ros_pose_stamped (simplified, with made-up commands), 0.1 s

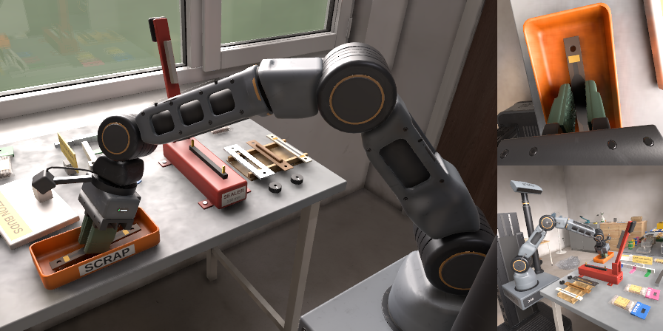R 406 462 26, -3 42 -91, 100 7 -1, 17. Camera -149 563 504, 69 -50 -53, -56 -83 5
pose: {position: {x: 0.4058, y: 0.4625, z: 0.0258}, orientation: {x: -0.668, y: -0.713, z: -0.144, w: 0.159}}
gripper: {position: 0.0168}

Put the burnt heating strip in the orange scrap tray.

pose: {position: {x: 0.4056, y: 0.4628, z: 0.0232}, orientation: {x: -0.668, y: -0.713, z: -0.144, w: 0.159}}
gripper: {position: 0.0298}
